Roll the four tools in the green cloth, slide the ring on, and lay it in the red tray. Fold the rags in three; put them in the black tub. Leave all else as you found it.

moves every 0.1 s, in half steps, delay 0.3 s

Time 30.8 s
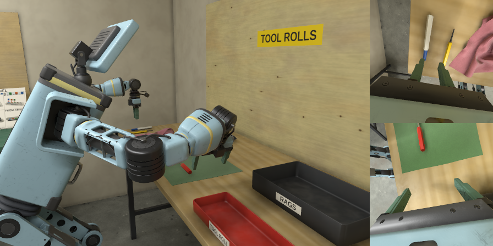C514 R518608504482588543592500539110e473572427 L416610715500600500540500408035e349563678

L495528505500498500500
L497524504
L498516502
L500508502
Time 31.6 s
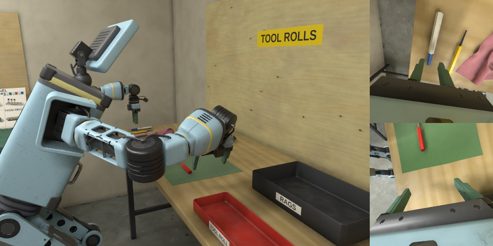C514 R518608504482588543592500539110e473572427 L414618718500600499542500409035e349565678

L500514502
L498528502
L498538502500498500500
L497542504500498500497
L500536502
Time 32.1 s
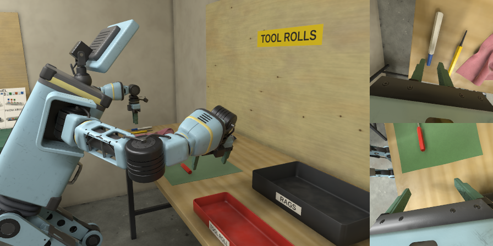C514 R518608504482588543592500539110e473572427 L414620718500600500542500409032e349565678

L500526500e502498500
L500516500
L500508500
L500506500
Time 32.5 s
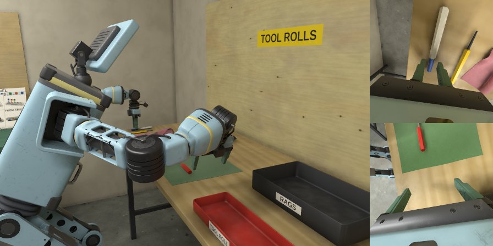C514 R518608504482588543592500539110e473572427 L414629718500600499543500410029e349566678

L500502500
hold
hold
L500500500500500500494
